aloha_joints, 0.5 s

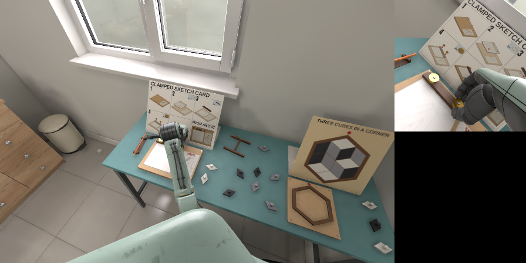R joints -85 23 100 -15 -89 21, 167 615 801, 0 0 -100, 50 87 0, 25, tips 20 34 149, 30 78 150, 8 77 150, -13 49 79. Torso joints 521. Base. Head 68 48. Camera 60 73 1500, 25 62 -74, 93 -37 0
[-1.487, 0.402, 1.745, -0.261, -1.551, 0.360, 0.21, 0.020, 0.034, 0.149, 0.030, 0.078, 0.150, 0.008, 0.077, 0.150, -0.013, 0.049, 0.079, 0.521, 0.000, 0.000, 0.000, 1.188, 0.838]

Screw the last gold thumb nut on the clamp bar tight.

[-1.566, 0.451, 1.663, -0.495, -1.665, 0.743, 0.06, 0.020, 0.045, 0.146, 0.030, 0.070, 0.148, 0.007, 0.071, 0.147, -0.013, 0.049, 0.079, 0.521, 0.000, 0.000, 0.000, 1.187, 0.838]
